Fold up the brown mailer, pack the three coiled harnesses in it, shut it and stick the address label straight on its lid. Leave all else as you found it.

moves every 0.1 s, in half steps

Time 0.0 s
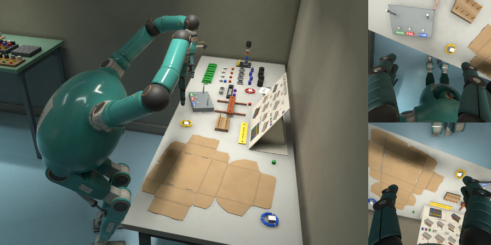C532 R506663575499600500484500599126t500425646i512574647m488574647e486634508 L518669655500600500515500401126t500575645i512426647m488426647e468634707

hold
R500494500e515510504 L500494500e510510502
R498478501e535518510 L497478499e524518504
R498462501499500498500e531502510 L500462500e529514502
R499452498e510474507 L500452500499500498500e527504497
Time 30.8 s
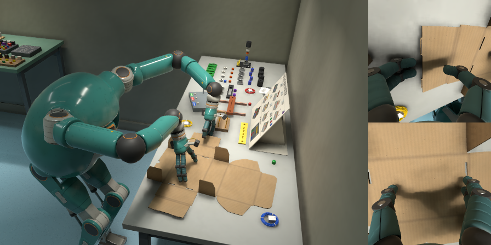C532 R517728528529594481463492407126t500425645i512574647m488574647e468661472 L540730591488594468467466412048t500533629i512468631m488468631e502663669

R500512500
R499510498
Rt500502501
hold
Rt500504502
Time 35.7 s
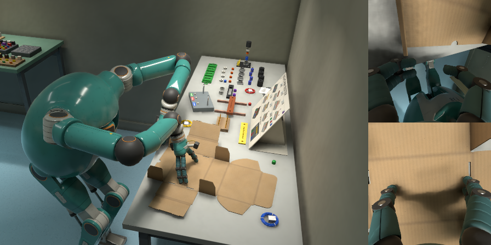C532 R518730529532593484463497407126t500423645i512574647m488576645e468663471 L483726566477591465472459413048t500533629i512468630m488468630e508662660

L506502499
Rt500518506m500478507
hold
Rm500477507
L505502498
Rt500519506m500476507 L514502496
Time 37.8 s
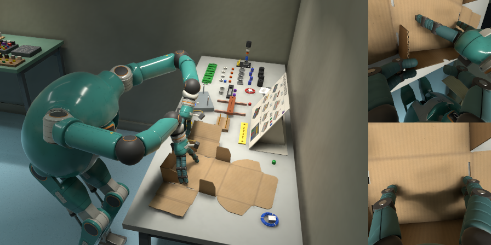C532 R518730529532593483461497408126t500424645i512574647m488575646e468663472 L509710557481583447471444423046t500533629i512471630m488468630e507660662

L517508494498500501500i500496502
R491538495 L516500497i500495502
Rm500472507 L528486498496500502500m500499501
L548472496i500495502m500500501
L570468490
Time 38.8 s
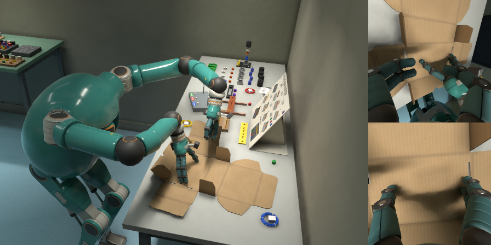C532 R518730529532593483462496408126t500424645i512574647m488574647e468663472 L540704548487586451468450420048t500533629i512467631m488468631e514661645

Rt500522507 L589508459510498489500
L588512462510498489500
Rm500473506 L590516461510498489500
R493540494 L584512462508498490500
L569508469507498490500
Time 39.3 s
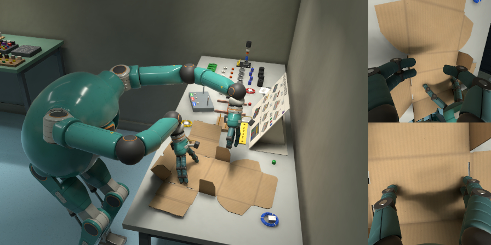C532 R518730529532593483462496408126t500424645i512574647m488573647e468663472 L562707538495591459464460416048t500533629i512468631m488468631e517661621

Rt500522506 L548506480506500493500
Rm500474506 L526504490
hold
hold
hold
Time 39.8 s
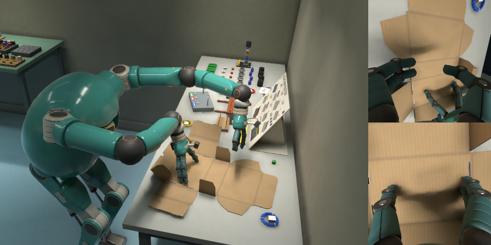C532 R518730529532593483462496408126t500424645i512574647m488573647e468663472 L567707536497592461463463415048t500533629i512468631m488468631e517661612

hold
hold
Rm500475506 L502506499
hold
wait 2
L503520497
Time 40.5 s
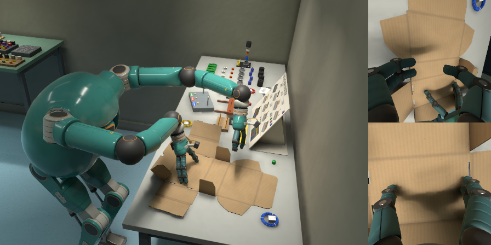C532 R518730529532593483462496408126t500424645i512574647m488573647e468663472 L567707536497592461463463415048t500533629i512468631m488468631e517661613

L502540495499500503500
Rm500476506 L501558493497502503500
L503564492
L500566496497502503500
L493556499
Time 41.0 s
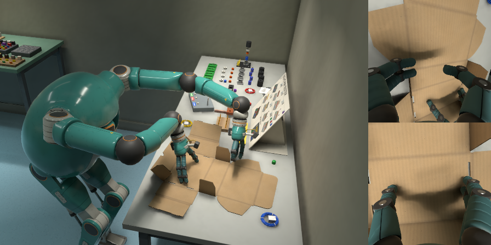C532 R518730529532593483462496408126t500424645i512574647m488573647e468663472 L566719535496591459463461416048t500533629i512468631m488468631e517669612

Rt500521506 L486530502
L481506506498500501500
L484486507
L485476507496502500500
Rm500477506 L481468506492502493500m500500499
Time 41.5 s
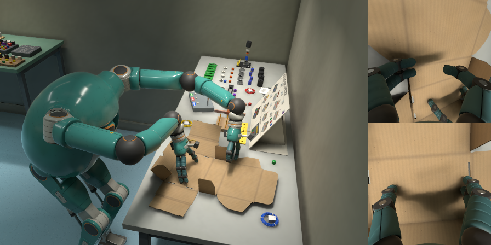C532 R518730529532593483462496407126t500424645i512574647m488573647e468663472 L562722536495590457462458417048t500533629i512468631m488467631e518670620

Rm500477505 L475464512488500483500
L467462515484500479500
R497538493 L459466516483502477500m500502499e487474587
L455472518485502476500
L451478518486502478500m500503499
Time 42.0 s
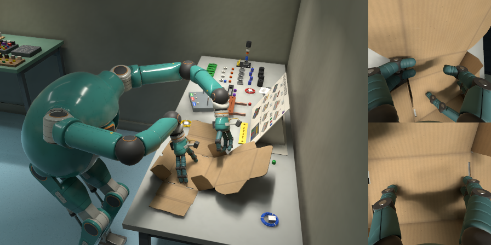C532 R517730529532593484464496407126t500424645i512574647m488573646e468663471 L553712540511583445452456424049t500533629i512468631m488467631e515664640

L448488521486502480500
L448496521486502478500
Rm500478506 L448504521484502479500
L447512520485502481500
L455516518488502483500
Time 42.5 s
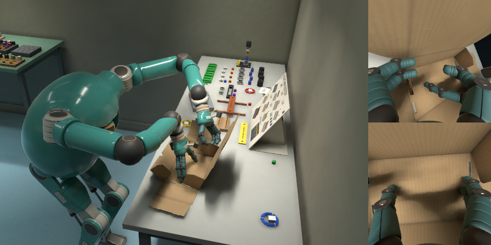C532 R517730529532593484464496407126t500424645i512574647m488573647e468663471 L539709545526570434441458431047t500533629i512468631m488470630e509662657

L466516513490502487500m500499501
L484512507m500498501
hold
Rt500520506 L504508498m500497501
hold
L504508498
L504510498m500496502
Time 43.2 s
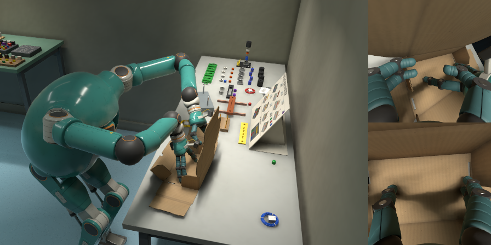C532 R517730529532593484464496407126t500424645i512574647m488573647e468663472 L534710547530565431437459434047t500533629i512468631m488470630e507664662

Rm500479507 L504512498
L504514500
Rm500479506 L506516499
Lm500495502
hold
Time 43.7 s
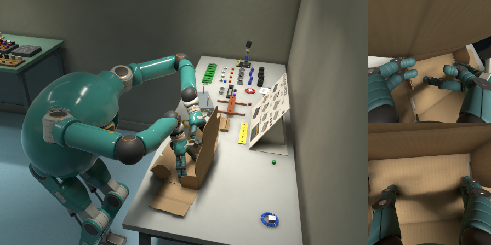C532 R517730530532593484464496407126t500424645i512574647m488573648e468663472 L534710547530566431437459434047t500533629i512468631m488471630e507664662

Rm500480505 Lm500493503
hold
R498536490 Lm500492503
R498520490
R499504492m500481505 Lm500491503
R499488494 L505516498
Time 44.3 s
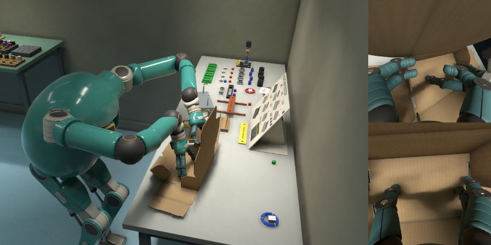C532 R517728529530594483463495407117t500433648i512574647m488560651e468662472 L534710547530566431437459434047t500533629i512468631m488471630e507664662

R499476494t500514504m500491502 L504514500m500490504
R501480497t500505501m500509498
Rt500488496m500516495 Lm500489504
R500500500t500484495m500516495
Rt500485495m500511496
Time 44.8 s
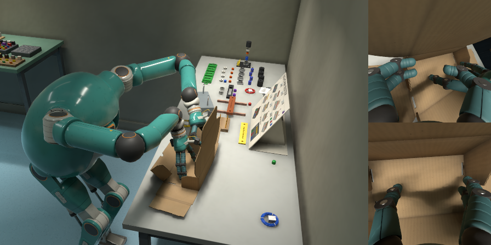C532 R517725528529594481463493407124t500430648i512574647m488570648e468660472 L534710547530566431437459434048t500533629i512468631m488469631e507664662

R500498500t500497497i500496500m500501498
R498486501502498499500t500509499i500488500m500490499 Lm500489503
R495472502505498498500t500512500m500489500
R489458505508498494500t500511499i500490499m500489499
R486448504507498492500t500507499i500490499m500489499
